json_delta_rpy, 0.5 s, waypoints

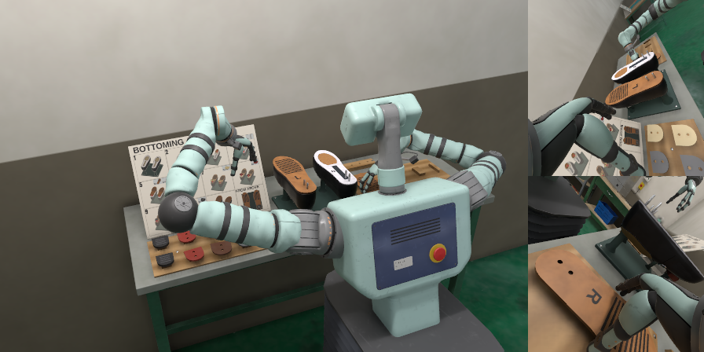R 482 -207 25, -1 0 -100, 1 100 0, 81, tips 12 -10 103, 18 88 104, 3 88 105. L 435 285 249, 0 0 -100, -58 82 0, 81, tips 13 10 103, 18 -89 104, 3 -90 105. Base. Camera -710 601 913, 82 -27 -51, -33 -94 -4

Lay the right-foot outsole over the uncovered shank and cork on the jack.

{"right": {"position": {"x": 0.0, "y": -0.4, "z": -4.0}, "rotation": {"roll": 0.2, "pitch": -0.6, "yaw": 0.5}, "grip": 0.90, "thumb": {"thumb_x": 0.0, "thumb_y": 9.0, "thumb_z": 1.0}, "index": {"index_x": 0.0, "index_y": -5.0, "index_z": 1.0}, "middle": {"middle_x": 0.0, "middle_y": -4.2, "middle_z": 0.0}}, "left": {"position": {"x": -0.2, "y": -0.1, "z": 0.2}, "rotation": {"roll": 0.0, "pitch": 0.0, "yaw": -0.3}, "thumb": {"thumb_x": -0.1, "thumb_y": -0.1, "thumb_z": 0.0}, "index": {"index_x": 0.1, "index_y": 0.1, "index_z": 0.0}, "middle": {"middle_x": 0.0, "middle_y": 0.1, "middle_z": 0.0}}, "base": {"forward": 0.0, "left": 0.1, "turn_left": 0.0}}
